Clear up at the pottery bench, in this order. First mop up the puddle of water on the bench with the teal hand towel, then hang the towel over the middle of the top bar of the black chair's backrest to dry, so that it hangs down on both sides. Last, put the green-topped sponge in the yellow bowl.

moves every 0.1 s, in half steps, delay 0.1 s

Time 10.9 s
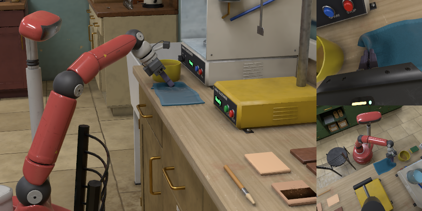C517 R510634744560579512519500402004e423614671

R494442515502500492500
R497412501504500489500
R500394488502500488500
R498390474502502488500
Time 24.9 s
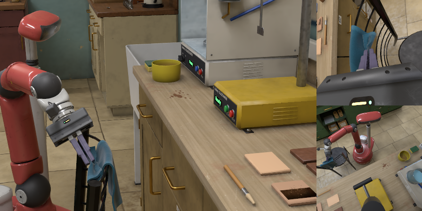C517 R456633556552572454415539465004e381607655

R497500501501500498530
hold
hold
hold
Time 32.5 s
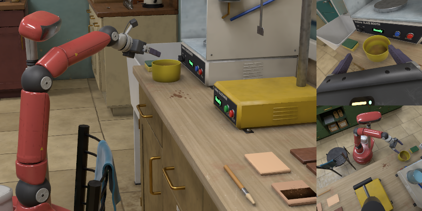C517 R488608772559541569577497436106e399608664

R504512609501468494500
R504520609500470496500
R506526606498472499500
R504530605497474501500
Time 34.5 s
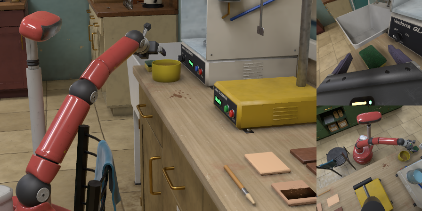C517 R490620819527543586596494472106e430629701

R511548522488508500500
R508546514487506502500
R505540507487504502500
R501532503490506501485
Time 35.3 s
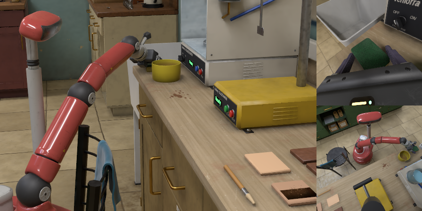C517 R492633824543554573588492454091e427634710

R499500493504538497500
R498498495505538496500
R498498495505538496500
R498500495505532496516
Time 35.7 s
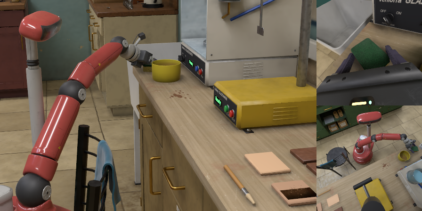C517 R492633823563550559572492431091e418634714

R498500495501506498500
R497498496496478503500
R500494496495466504500
R496496500497462505487
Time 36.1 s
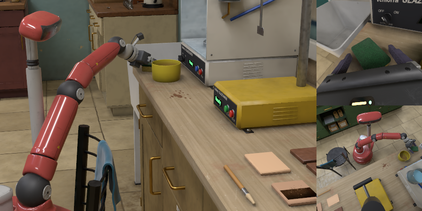C517 R492633823562551560572491432107e416634715

R495498502497462505500
R496496498496462503479
R496496498497462501500
R496496498500464500500
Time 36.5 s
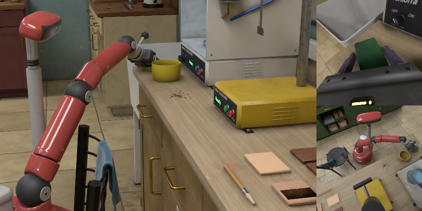C517 R491633823542554573589492455083e424633710

R496498498500478500500
hold
R496500498500498500500
R499500497500500500467
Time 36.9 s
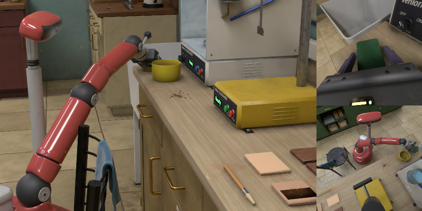C517 R491633824532554578594492467083e430635709

R499498497
hold
hold
hold
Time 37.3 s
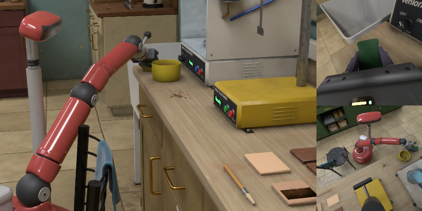C517 R491632824532554578594492467051e430635709

hold
hold
hold
R498468495510500499500
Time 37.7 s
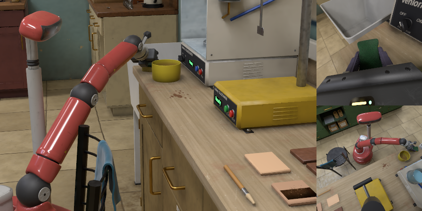C517 R491632824532554578594492467051e430635709

R501436487518500496500
R502414467517504498500
R508416448513506505500
R516430429507504508500
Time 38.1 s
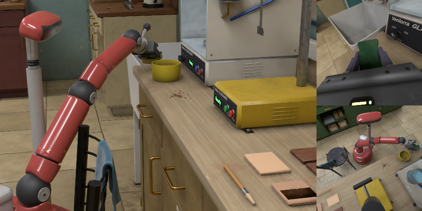C517 R491619819534546582593494465051e429632705

R526448416502502508500
R532472408496500507500
R537490404493498505500
R538500402488496505500
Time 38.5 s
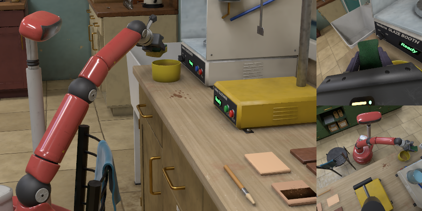C517 R497610801532547582593500464051e431626696

R536502406488494505500
R529502422491494504500
R521500441494496503500
R510498469
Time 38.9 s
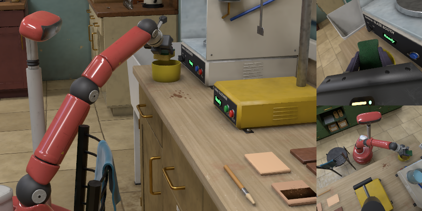C517 R505610783527554579594500467051e434623685

hold
R498500499
hold
R496502498498500499500
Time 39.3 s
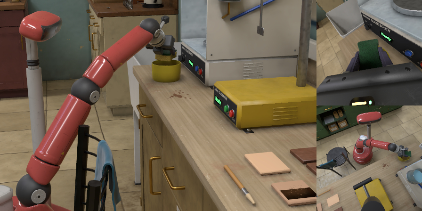C517 R506610781527555579595500467051e435623684

R498516499493500501500
R499532497486500504500
R501542498485500506500
R498542499485500506500
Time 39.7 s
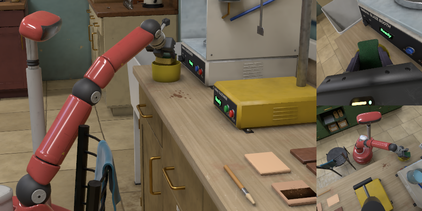C517 R506615781526561575595500467051e436624686

R496538498485500506500
R496534498488500505522
R498522499
R496508498497500501500
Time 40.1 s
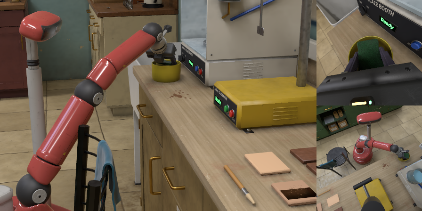C517 R506623781523568569595501468064e437626688

hold
R498498499
hold
hold
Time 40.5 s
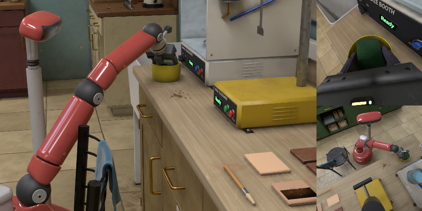C517 R506623781523569569595501467073e437626688

hold
hold
hold
R496498498
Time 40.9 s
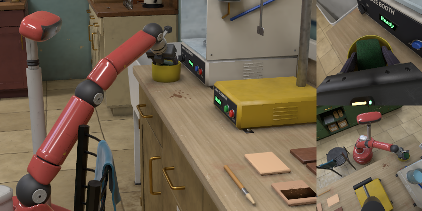C517 R506624781523569569595501467073e437627689

hold
hold
hold
R494478494504500497500
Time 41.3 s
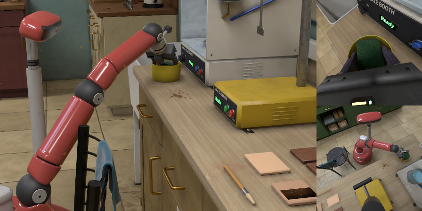C517 R506623781523569569595501467073e437626688

R492458489509500496500
R493452487509500496500
R494462490508500498460
R496478495505500498460
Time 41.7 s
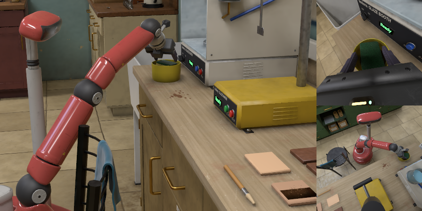C517 R506616779525565572595500467073e437626687

R497488496503500499460
R498494499500500500461
R498502499
R496524498493500501500
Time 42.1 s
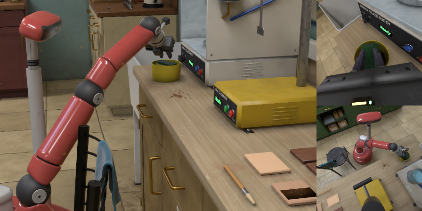C517 R506613779525564573595500467019e437626688

R496544498486500504500
R497556501485500506500
R498552499485500506500
R497528496
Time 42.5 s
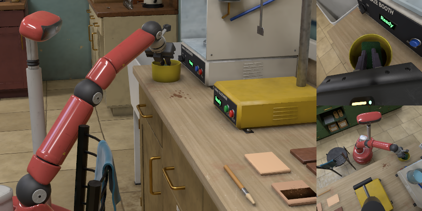C517 R505623779523571567595500467016e437626688

R498510499
hold
hold
R495474493504500497500
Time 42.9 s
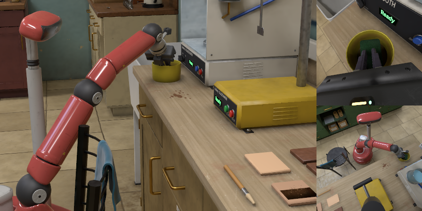C517 R506626779522572565595500467016e437626688

R493448484509500496500
R488432473512500495500
R486430463514500496500
R482426454514500496500
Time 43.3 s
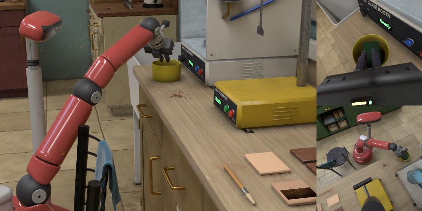C517 R504615775524567570595500467016e436625686

R480430453512500495540
R483444461509500496540
R489460471508500498540
R493478484505500498540
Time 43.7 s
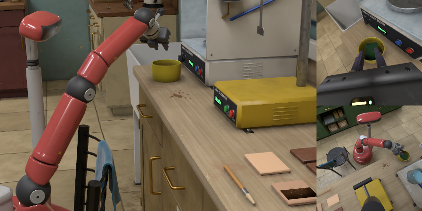C517 R501602766526561575594500467038e432620679

R497492494501500498540
R498500499500500500540
R498500499500500500536
R496498498500500500500
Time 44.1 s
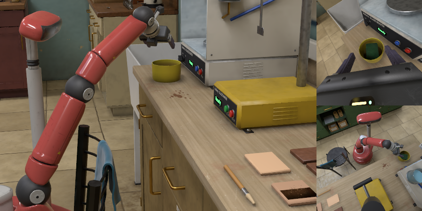C517 R501600765526559576594500467096e431619678

hold
hold
hold
hold
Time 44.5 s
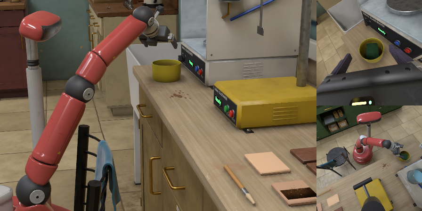C517 R501600765526559576594500467110e431619678

hold
hold
hold
hold
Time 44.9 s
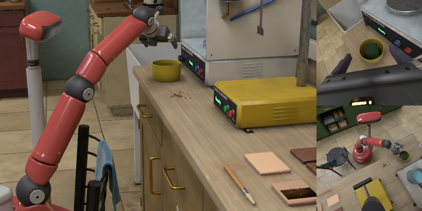C517 R501600765526559576594500467110e431619678

hold
hold
hold
hold
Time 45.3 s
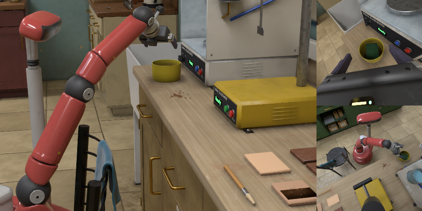C517 R501600765526559576594500467110e431619678

hold
hold
hold
hold
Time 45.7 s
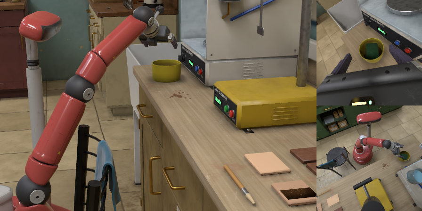C517 R501600765526559576594500467110e431619678

done
